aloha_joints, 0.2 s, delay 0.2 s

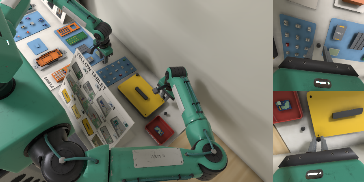R joints 87 40 -101 96 87 -78 56, 606 -206 65, -1 0 -100, -1 100 0, 16. L joints 91 44 -111 113 83 -71 70, 515 192 44, 0 0 -100, 0 100 0, 32. Torso joints 617. Base. Camera 113 -391 948, 40 30 -87, 74 -66 11
[1.596, 0.762, -1.940, 1.964, 1.447, -1.238, 1.223, 0.29, 1.524, 0.707, -1.765, 1.680, 1.510, -1.356, 0.977, 0.14, 0.617, 0.000, 0.000, 0.000]

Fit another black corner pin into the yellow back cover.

[1.571, 0.756, -1.947, 1.947, 1.425, -1.221, 1.220, 0.29, 1.510, 0.708, -1.769, 1.681, 1.497, -1.344, 0.980, 0.00, 0.617, 0.000, 0.000, 0.000]
